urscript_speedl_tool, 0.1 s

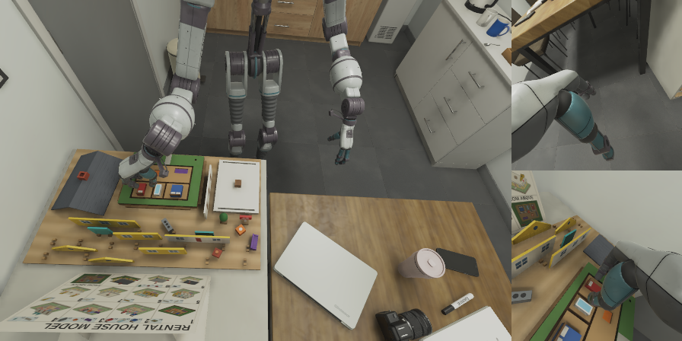R -334 803 411, 0 100 0, -99 0 -14, 18, tips 21 32 153, 23 85 155, 9 54 92. L 512 1040 778, -11 99 12, -23 -15 96, 119, tips 22 14 152, 30 -130 154, 6 -130 154. Base. Camera 1661, 7 85 52, 100 -8 0

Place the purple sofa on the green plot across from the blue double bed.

speedl(in_tool([0.113, -0.138, -0.013, 0.01, 0.04, -1.10]), a=5) # right
rq_move(218) # right
set_thumb([0.000, 0.000, 0.000]) # right
set_index([0.000, 0.000, 0.000]) # right
set_middle([0.000, 0.000, 0.000]) # right
speedl(in_tool([0.000, 0.000, 0.000, 0.00, 0.00, 0.00]), a=5) # left
rq_move(0) # left
set_thumb([0.000, 0.000, 0.000]) # left
set_index([0.000, 0.000, 0.000]) # left
set_middle([0.000, 0.000, 0.000]) # left
set_base([0.000, 0.000, 0.00])
